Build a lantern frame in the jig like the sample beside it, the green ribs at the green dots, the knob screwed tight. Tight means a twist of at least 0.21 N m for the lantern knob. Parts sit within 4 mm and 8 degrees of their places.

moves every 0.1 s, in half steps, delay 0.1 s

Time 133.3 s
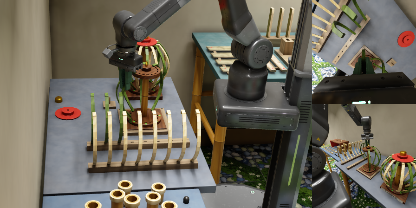C528 R482699656501600500420501560010e549579673

R504498505
R507498509
R509500512
R509500512
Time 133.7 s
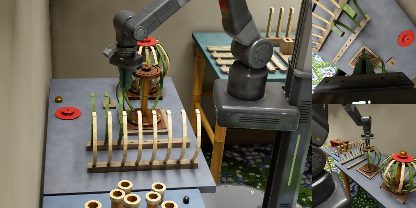C528 R483699657501600500420501560010e550579673

R509500512
R507498511
R507498511
R509500510
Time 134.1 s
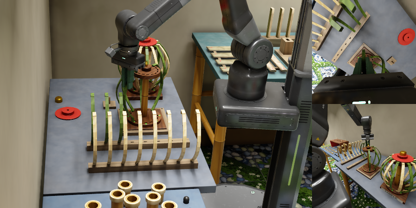C528 R484699659501600500420501560010e551579674

R509500512
R509500512
R509500510
R507500509
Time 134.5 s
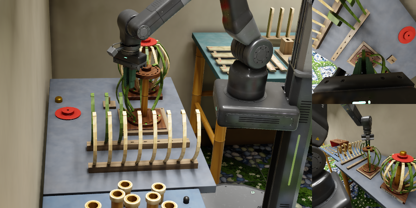C528 R486699661501600500420501560010e552578675

R504500507
R504502505
R503504503
R502504501
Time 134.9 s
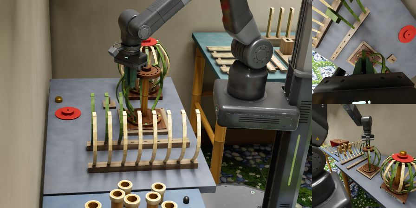C528 R486700662501600500420501560010e552578676

R502504501
hold
R504502501
R504502501
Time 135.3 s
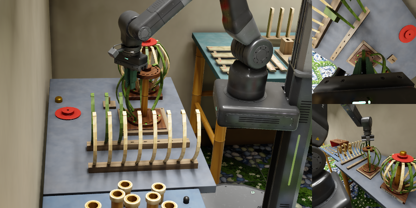C528 R486701662501600500420501560010e551578676

R504504501
R502506501
R502508501
R501508502
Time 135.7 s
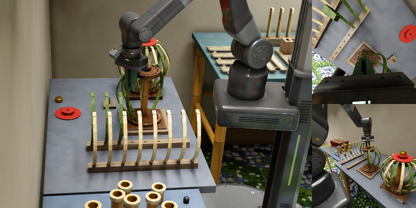C528 R487702662500600500420500560010e551578675

R501508502
hold
R502500501
R502498501
hold
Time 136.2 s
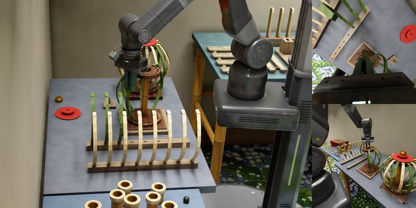C528 R487704662501600500420500560010e550579675

hold
hold
hold
hold
R502498501500500500510
R502498501500500500505
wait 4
R499492498
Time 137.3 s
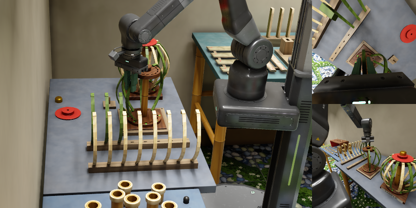C528 R487703662501600500420501560015e550579675

R496480493
R489464484500498500500
R485450477500492500500
R484444457500478500509
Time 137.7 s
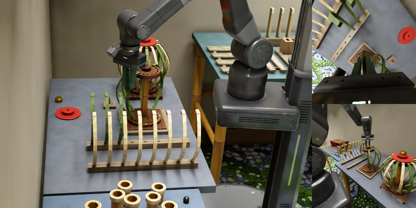C528 R485698660501600500419501559015e551578675

R486446427502456499500
R489454399504442501500
R489464385504440501500
R492486382504444499500
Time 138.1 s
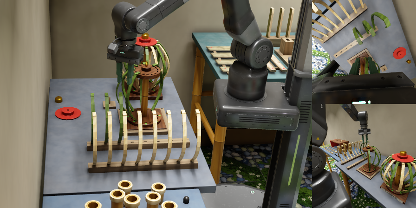C528 R482687642500600502404499529024e554578671

R500520386504448499500
R504546408502454499500
R505558443500464500500
R503560482500478500500
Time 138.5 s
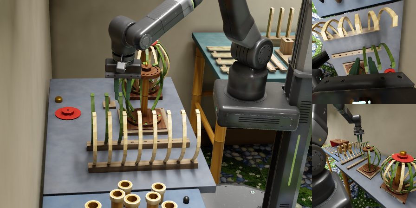C528 R481693620500600505400500492024e550585657

R501556512
R498546523
R498536523
R498522517498500501476
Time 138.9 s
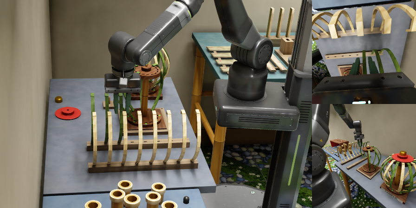C528 R481704622500600506401500486024e546589653

hold
R503500503
hold
hold
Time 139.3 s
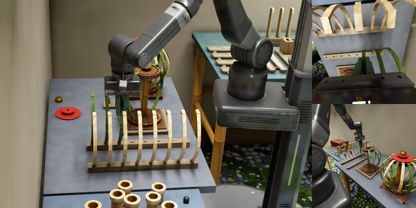C528 R481706623499600505401500486010e545590653

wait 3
R502484501
R502468501
R503454503
R508450508
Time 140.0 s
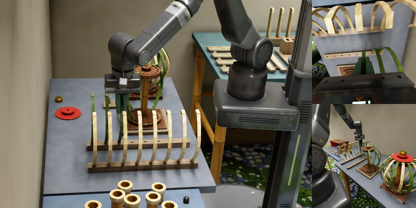C528 R481704623500600505401500486010e546588654

R527452524
R553460543
R575476569498500499500
R585490584496500499500
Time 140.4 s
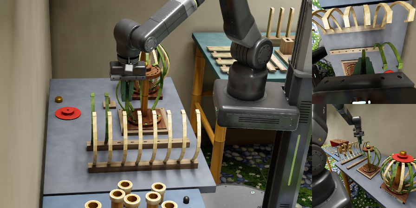C528 R486694628499600505401500486010e553582661

R578510588494500500500
R564522582495500497500
R537526560
R516522537
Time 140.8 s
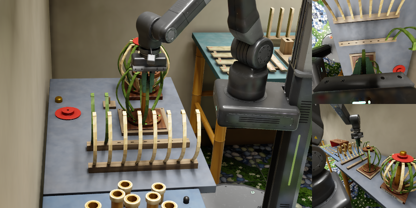C528 R502696645500600501401500486010e564574672

R505514517
hold
hold
hold
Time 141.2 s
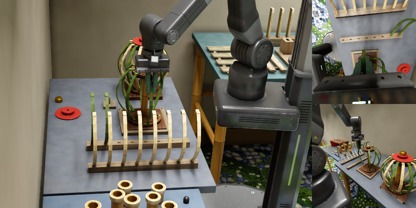C528 R504699650501600501401501486010e564573673

hold
R501498504
R500500508
R499500511
R497500513
R497500513
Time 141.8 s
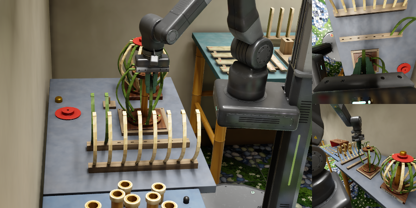C528 R504699651501600501401501486010e563573674

R499500513
R499500513
R499500513
R499500513
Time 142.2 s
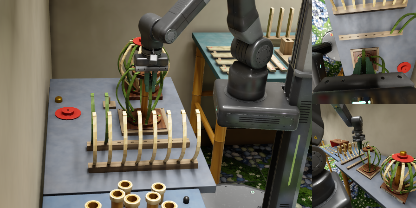C528 R504699654501600501401501486010e563573675

R499500513
R499500513
R499500513
R501500510
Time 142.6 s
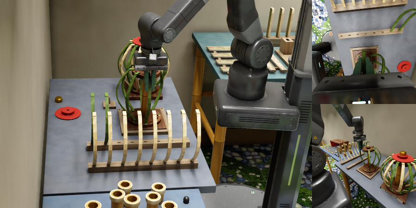C528 R503699656501600501401501486010e563573676

R502502506
R501504504
R501504502
R501504502
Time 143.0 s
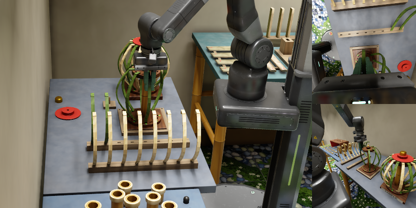C528 R503700657501600501401501486010e562573676

R502504501
hold
R503502503
R501504504
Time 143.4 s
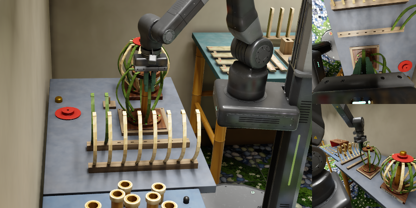C528 R503701658501600501401501486010e562574675

R501506502
R501506502
R502508501
R502508501
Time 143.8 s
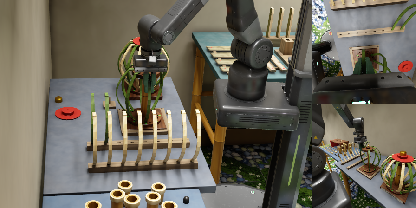C528 R503702658501600501401501486010e561574675

R502506501
hold
hold
R501500502500500500510
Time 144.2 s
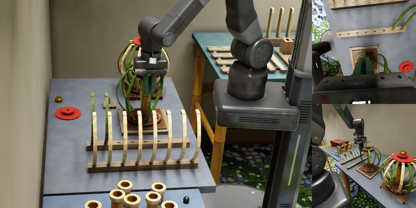C528 R503704658501600501401501486010e560574675

R501500502500500500505
hold
hold
R502500501
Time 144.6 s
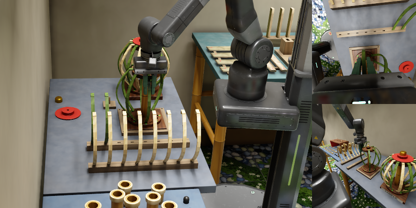C528 R503704658501600501401501486015e560574674

hold
R502494499
R502482493
R502470485
R504458478
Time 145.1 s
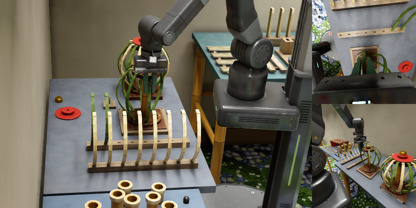C528 R503701657501600501401501486015e561574675

R498454469500500500509
R480458456
R458468439500502500500
R439474421502504499500
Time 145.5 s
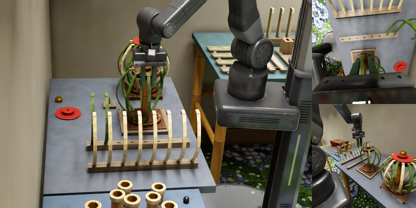C528 R500692649500600501401501486024e565573675

R427480408502504501500
R424490403504502501500
R425504407504500501500
R423522417502496501500
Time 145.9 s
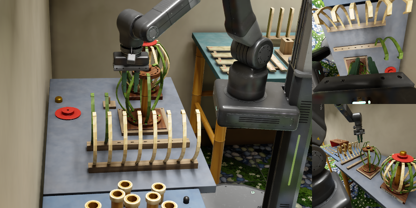C528 R485689629501600504401501488024e555579664

R429534437501496502500
R445540465
R465542493
R483542515
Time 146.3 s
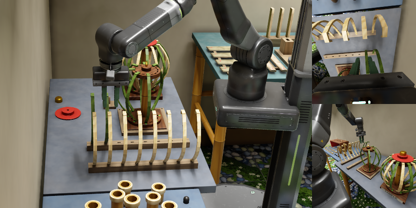C528 R471697617500600505401501486024e543592652

R494542522
R500536523501498502500
R500524516501498502476
R501510510
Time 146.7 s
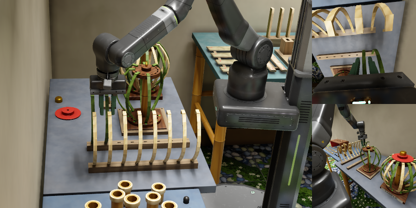C528 R469706621499600505401500485024e539595652

hold
R502498501
hold
hold
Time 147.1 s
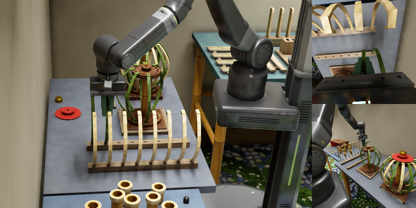C528 R469707621499600505401500485010e538595652

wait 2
R502484501
R502470501
R502456501
R505456505499498498500
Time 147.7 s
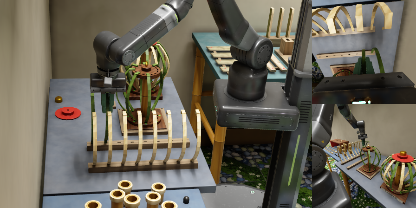C528 R469703621499600505401500485010e539594652

R522462513499490498500
R546470523500482500500
R575478533500476500500
R598484541499472498500
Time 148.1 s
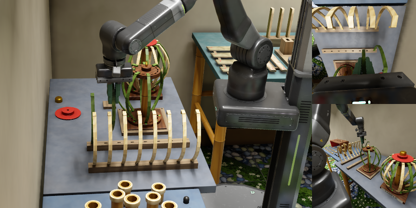C528 R476695624499600505403500476010e545588656

R610492545499466498500
R615498547497462497500
R611502557497458497500
R602504569498456499500
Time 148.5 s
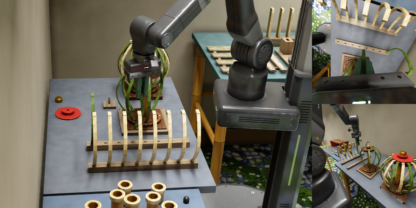C528 R499694634499600503412501452010e560577665

R593504580498456499500
R584506587499460498500
R569508587499468498500
R555512578499474498500
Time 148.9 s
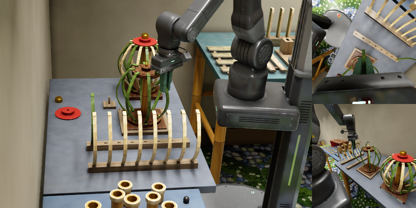C528 R518696651499600501431500427010e574570677

R532514557499482498500
R511514534500490500500
R502508516
hold
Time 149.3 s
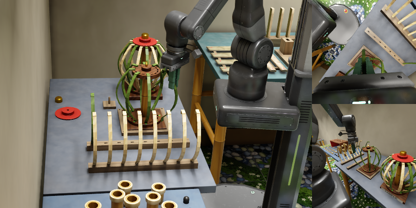C528 R524699661499600500440500420010e578568683

hold
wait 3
R498500501
hold
R500500500
